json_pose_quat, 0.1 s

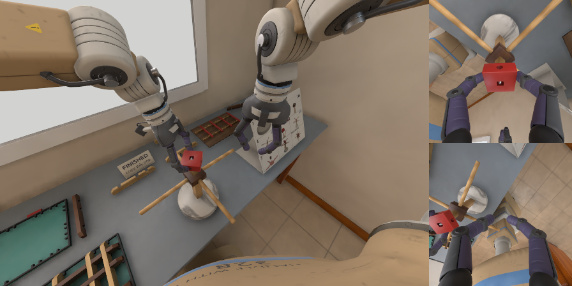R 308 -199 336, 0 0 -100, -61 -79 0, 22, tips 0 -19 146, 0 19 146. L 374 -27 278, -11 -26 -96, 93 -37 0, 51, tips 0 33 145, 0 -34 146. Base. Camera 97 -25 612, 67 -21 -71, -29 -96 0
{"right": {"position": [0.308, -0.199, 0.336], "rotation": [0.001, 0.946, -0.325, 0.001], "gripper": 0.022, "thumb": [0.000, -0.019, 0.146], "index": [0.000, 0.019, 0.146]}, "left": {"position": [0.374, -0.027, 0.278], "rotation": [0.079, 0.820, 0.554, -0.121], "gripper": 0.051, "thumb": [0.000, 0.033, 0.145], "index": [0.000, -0.034, 0.146]}, "base": [0.000, 0.000, 0.000]}

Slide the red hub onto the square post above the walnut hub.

{"right": {"position": [0.308, -0.198, 0.336], "rotation": [0.002, 0.946, -0.325, 0.001]}, "left": {"position": [0.373, -0.027, 0.267], "gripper": 0.036, "thumb": [0.000, -0.003, 0.131], "index": [0.000, 0.017, 0.121]}}
